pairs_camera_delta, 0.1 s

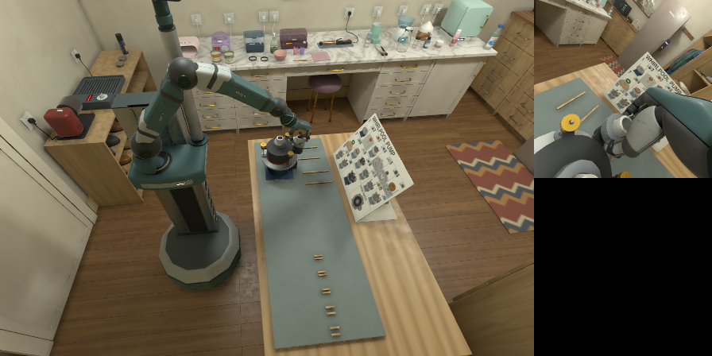R 148 -173 1202, 0 63 78, 98 -16 12, 34, tips 17 13 125, 13 81 125, 6 45 69. Base. Camera 1921, 0 -63 -78

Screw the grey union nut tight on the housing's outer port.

position x=+0 y=+0 z=-1 rotation rx=+0.0 ry=+0.0 rz=+0.1 grip=+3 thumb thumb_x=-9 thumb_y=-2 thumb_z=+0 index index_x=+9 index_y=+1 index_z=+0 middle middle_x=+0 middle_y=+0 middle_z=-1 | base forward=+0 left=+0 turn_left=+0.0
